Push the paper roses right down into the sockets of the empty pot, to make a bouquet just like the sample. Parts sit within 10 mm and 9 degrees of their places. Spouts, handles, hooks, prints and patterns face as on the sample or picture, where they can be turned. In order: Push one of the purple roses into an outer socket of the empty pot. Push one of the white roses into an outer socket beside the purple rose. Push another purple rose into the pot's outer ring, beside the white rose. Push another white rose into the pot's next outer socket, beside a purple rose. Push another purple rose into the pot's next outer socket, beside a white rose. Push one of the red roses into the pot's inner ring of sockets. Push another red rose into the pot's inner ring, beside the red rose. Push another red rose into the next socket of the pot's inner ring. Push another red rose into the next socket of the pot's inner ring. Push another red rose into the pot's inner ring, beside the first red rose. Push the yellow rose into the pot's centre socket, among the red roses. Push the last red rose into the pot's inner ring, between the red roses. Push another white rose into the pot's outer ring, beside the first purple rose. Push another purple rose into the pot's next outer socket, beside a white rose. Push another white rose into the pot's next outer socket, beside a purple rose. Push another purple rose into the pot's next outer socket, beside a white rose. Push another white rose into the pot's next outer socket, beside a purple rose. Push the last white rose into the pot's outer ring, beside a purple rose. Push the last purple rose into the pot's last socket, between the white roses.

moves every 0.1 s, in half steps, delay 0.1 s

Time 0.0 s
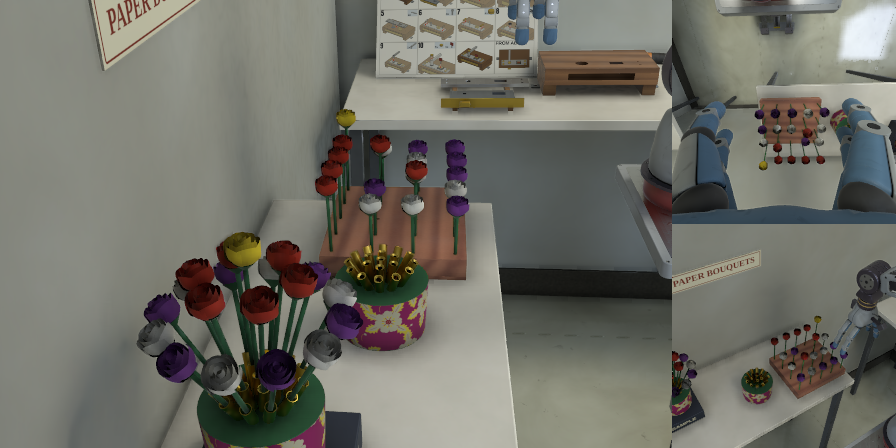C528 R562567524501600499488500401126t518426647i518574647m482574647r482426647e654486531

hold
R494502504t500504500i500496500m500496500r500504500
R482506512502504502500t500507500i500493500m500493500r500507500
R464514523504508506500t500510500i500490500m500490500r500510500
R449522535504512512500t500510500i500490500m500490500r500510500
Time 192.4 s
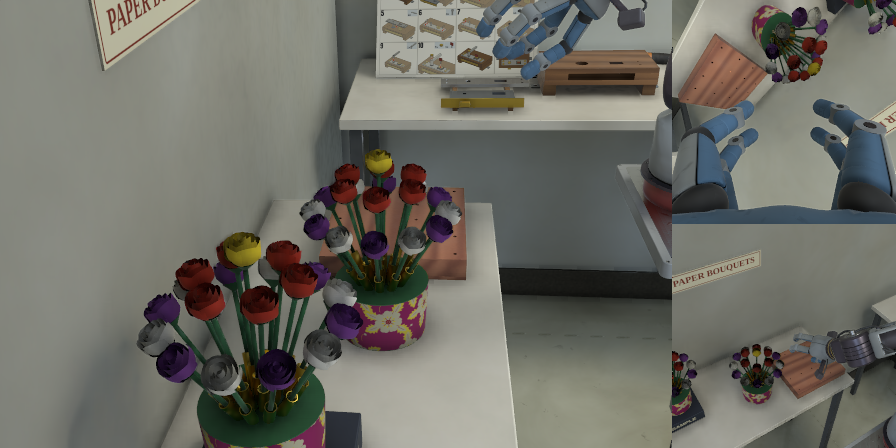C528 R546565482428569506445448434065t519459646i518540646m482540646r482459646e647486545

hold
hold
hold
hold
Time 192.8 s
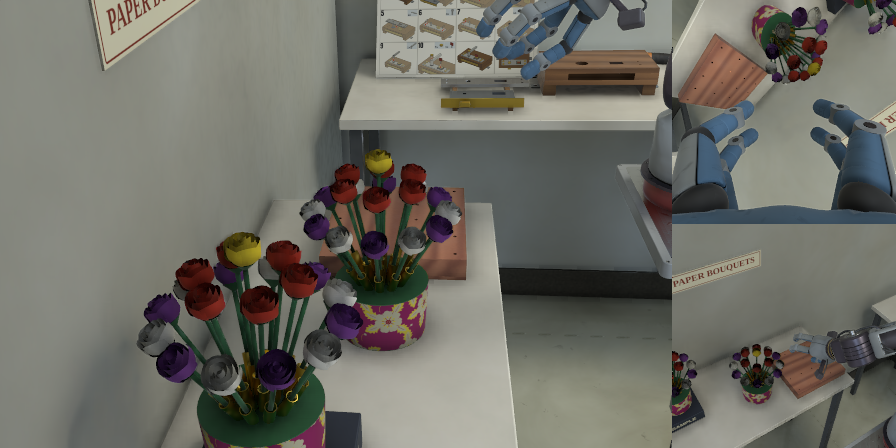C528 R546565482428569506445448434065t519459646i518540646m482540646r482459646e647486545

done
